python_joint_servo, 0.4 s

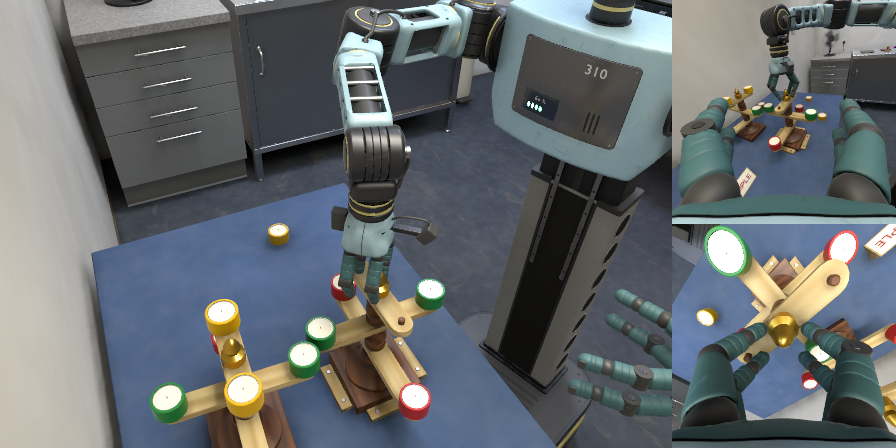R joints 100 9 -101 63 -78 85 -158, 555 -28 231, 1 0 -100, 86 50 1, 35, tips 19 -25 131, 19 26 131, -19 25 131, -19 -25 131. L joints 24 52 -4 82 136 -86 8, 498 278 331, 16 -99 -7, -98 -15 -13, 112, tips 19 66 131, 19 -66 131, -19 -66 131, -19 66 131. Torso joints 740. Base. Camera 955 352 808, -51 -57 -65, -74 67 -1
right.servo_j([1.737, 0.163, -1.764, 1.099, -1.359, 1.491, -2.756])
right.gripper.move(0.035)
right.move_thumb(0.019, -0.025, 0.131)
right.move_index(0.019, 0.026, 0.131)
right.move_middle(-0.019, 0.025, 0.131)
right.move_ring(-0.019, -0.025, 0.131)
left.servo_j([0.415, 0.905, -0.067, 1.428, 2.366, -1.509, 0.143])
left.gripper.move(0.112)
left.move_thumb(0.019, 0.066, 0.131)
left.move_index(0.019, -0.066, 0.131)
left.move_middle(-0.019, -0.066, 0.131)
left.move_ring(-0.019, 0.066, 0.131)
torso.move(0.740)
base.move(0.000, 0.000, 0.000)

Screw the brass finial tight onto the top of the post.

right.servo_j([1.733, 0.159, -1.761, 1.092, -1.364, 1.493, -2.817])
right.gripper.move(0.033)
right.move_thumb(0.019, -0.023, 0.131)
right.move_index(0.019, 0.023, 0.131)
right.move_middle(-0.019, 0.022, 0.131)
right.move_ring(-0.019, -0.022, 0.131)
